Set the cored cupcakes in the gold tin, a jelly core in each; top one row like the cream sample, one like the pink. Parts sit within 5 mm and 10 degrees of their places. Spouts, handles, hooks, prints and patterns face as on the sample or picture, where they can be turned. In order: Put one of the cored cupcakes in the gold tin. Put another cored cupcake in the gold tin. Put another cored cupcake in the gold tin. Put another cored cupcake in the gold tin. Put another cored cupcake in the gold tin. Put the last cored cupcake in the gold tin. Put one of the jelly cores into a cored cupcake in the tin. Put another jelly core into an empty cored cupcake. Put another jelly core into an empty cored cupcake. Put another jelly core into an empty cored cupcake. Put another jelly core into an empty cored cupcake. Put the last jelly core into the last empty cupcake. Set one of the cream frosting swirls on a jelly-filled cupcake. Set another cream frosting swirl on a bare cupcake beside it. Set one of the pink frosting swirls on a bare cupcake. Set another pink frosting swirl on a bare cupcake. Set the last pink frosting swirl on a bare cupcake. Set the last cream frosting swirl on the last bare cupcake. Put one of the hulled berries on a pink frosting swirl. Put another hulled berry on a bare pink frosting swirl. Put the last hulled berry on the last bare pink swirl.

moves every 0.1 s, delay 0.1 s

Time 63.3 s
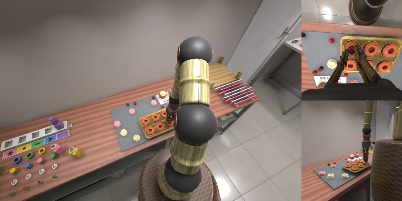C554 R538736374500600500413500452021e536567342

hold
hold
hold
hold
R500503499
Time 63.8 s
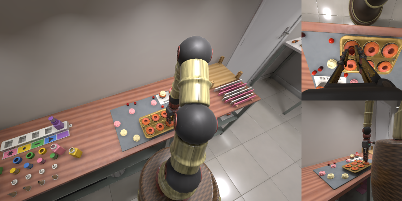C554 R538736374500600500413500452021e535567342

R500508498
R500511498
R500509499
R500506499
R500503498500500500511
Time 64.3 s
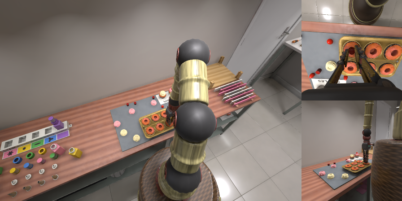C554 R538741374500600500413500452021e536571344

hold
hold
hold
R500499499
hold
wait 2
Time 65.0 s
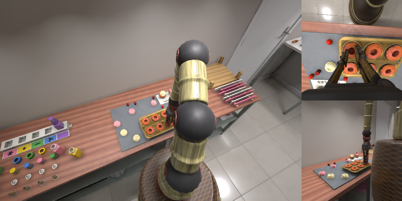C554 R538742374500600499413500452021e536572345

hold
hold
hold
hold
R500493499
R502489499
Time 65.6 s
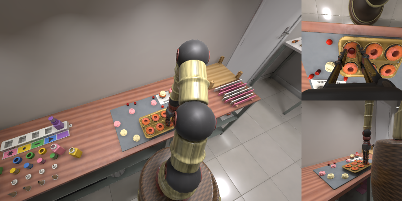C554 R538742374500600500413500452032e536572345

R510490501500501500500
R521495503500502500500
R536497507500502500500
R547498510500502500500
R553499511500503500500
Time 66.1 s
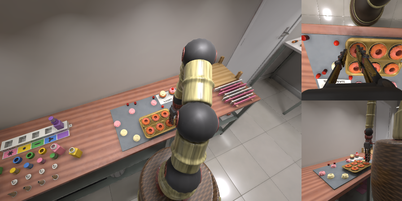C554 R548738376500600500412500453032e543570344

R554499510500503500500
R554498510501503499500
R553498511501503499500
R552499510500503499500
R548501510500503499500
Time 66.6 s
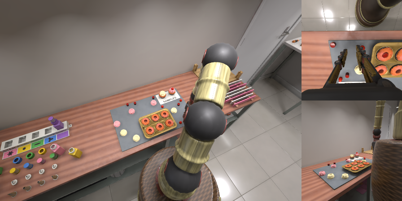C554 R576739382499600500409499458032e560574343

R537506507
R523509504500501499500
R510506501
hold
hold
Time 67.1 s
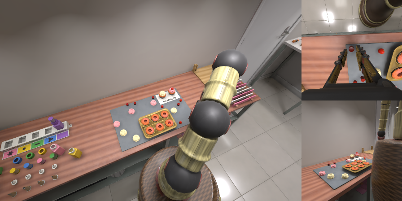C554 R592742386499600499408499461032e569580343

hold
hold
hold
R500504500
R500509500
